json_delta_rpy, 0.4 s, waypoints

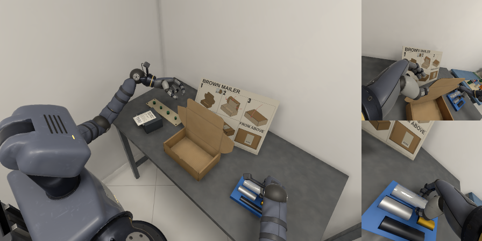R 608 -361 38, 0 6 -100, 100 9 1, 30, tips 14 25 124, 23 70 126, 6 70 125, -10 43 56, -22 42 51. L 627 168 280, -2 -91 -42, -100 2 0, 30, tips 15 -24 124, 23 -69 125, 6 -70 125, -10 -40 66, -22 -39 60. Base. Camera 99 -370 865, 49 50 -71, 70 -71 -1

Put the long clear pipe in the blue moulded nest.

{"right": {"position": {"x": 0.0, "y": 1.1, "z": -1.3}, "rotation": {"roll": -0.5, "pitch": 0.1, "yaw": 0.0}, "grip": 0.32, "thumb": {"thumb_x": 0.0, "thumb_y": -1.1, "thumb_z": 0.0}, "index": {"index_x": 0.1, "index_y": 0.9, "index_z": 0.0}, "middle": {"middle_x": 0.0, "middle_y": 0.9, "middle_z": -0.2}, "ring": {"ring_x": -0.4, "ring_y": -0.4, "ring_z": -0.5}, "little": {"little_x": 0.7, "little_y": -0.9, "little_z": 0.9}}, "left": {"position": {"x": -0.1, "y": -0.1, "z": 0.2}, "thumb": {"thumb_x": 0.1, "thumb_y": 0.1, "thumb_z": 0.0}, "index": {"index_x": 0.0, "index_y": -0.1, "index_z": 0.0}, "middle": {"middle_x": 0.0, "middle_y": -0.2, "middle_z": 0.0}, "ring": {"ring_x": 0.6, "ring_y": -0.1, "ring_z": 0.2}, "little": {"little_x": 0.3, "little_y": 0.0, "little_z": 0.7}}}
